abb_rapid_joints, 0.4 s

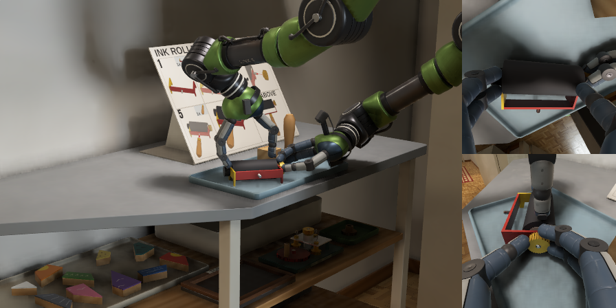R joints -10 13 42 77 -80 -25, 511 59 34, 52 80 -31, 85 -52 7, 14, tips 0 -19 144, 12 8 146, -12 16 145. L joints -1 28 50 40 -105 59, 559 124 58, -7 -11 -99, -55 -82 14, 85, tips 0 52 145, 12 -49 147, -12 -51 146. Torso joints 748. Base. Camera -484 1368 473, 64 -73 -25, -75 -66 1
T_ROB_R: MoveAbsJ [-9.8,13.2,42.0,77.1,-80.1,-24.9], vmax, fine, tool0;
T_ROB_R: g_MoveTo 13.6;
T_ROB_R: Set_thumb [0.0,-18.9,143.8];
T_ROB_R: Set_index [11.5,7.5,145.8];
T_ROB_R: Set_middle [-11.5,16.0,145.2];
T_ROB_L: MoveAbsJ [-1.4,27.8,50.4,40.3,-104.6,58.5], vmax, fine, tool0;
T_ROB_L: g_MoveTo 84.9;
T_ROB_L: Set_thumb [0.0,52.0,145.0];
T_ROB_L: Set_index [11.5,-49.4,146.6];
T_ROB_L: Set_middle [-11.5,-50.5,146.1];
Set_torso [747.8];
Set_base [0.0,0.0,0.0];

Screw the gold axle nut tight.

T_ROB_R: MoveAbsJ [-8.4,21.9,23.3,82.7,-85.9,-27.1], vmax, fine, tool0;
T_ROB_R: g_MoveTo 0.0;
T_ROB_R: Set_thumb [0.0,1.5,134.7];
T_ROB_R: Set_index [11.5,-3.6,141.6];
T_ROB_R: Set_middle [-11.5,-0.4,138.4];
T_ROB_L: MoveAbsJ [-0.9,29.5,45.2,41.2,-103.9,56.0], vmax, fine, tool0;
T_ROB_L: g_MoveTo 86.0;
T_ROB_L: Set_thumb [0.0,52.1,144.9];
T_ROB_L: Set_index [11.5,-45.4,147.6];
T_ROB_L: Set_middle [-11.5,-56.4,147.1];
Set_torso [746.7];
Set_base [0.1,0.0,0.0];
